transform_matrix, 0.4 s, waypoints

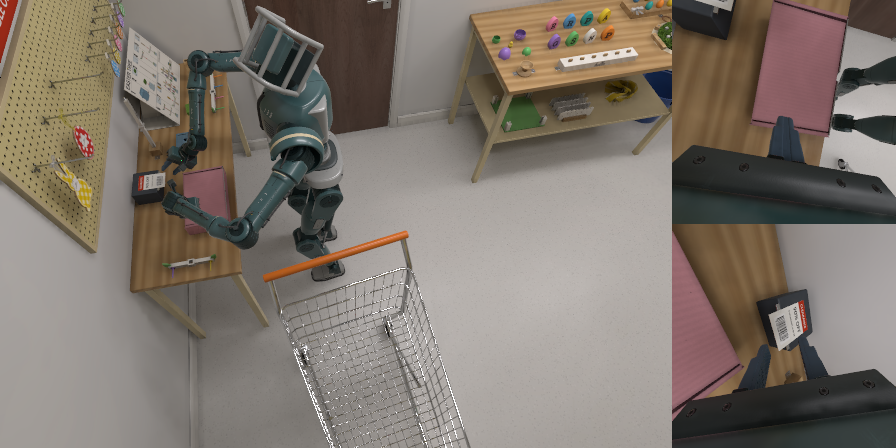R 587 -62 937, 76 -1 -65, 65 0 76, 40. L 493 169 964, -1 -42 -91, -100 1 1, 0. Base. Camera 39 1155 2412, -5 -49 -87, -98 18 -4
right matrix: 0.009 0.653 0.757 0.587 1.000 -0.004 -0.008 -0.062 -0.002 0.758 -0.653 0.937; gripper: 0.040
left matrix: -0.008 -1.000 -0.011 0.493 -0.909 0.012 -0.417 0.169 0.417 0.007 -0.909 0.964; gripper: 0.000
base: 0.000 0.000 0.000

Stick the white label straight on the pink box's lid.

right matrix: 0.009 0.653 0.757 0.636 1.000 -0.004 -0.009 -0.063 -0.003 0.757 -0.653 0.893
left matrix: -0.007 -1.000 -0.011 0.493 -0.909 0.011 -0.417 0.169 0.417 0.007 -0.909 0.964
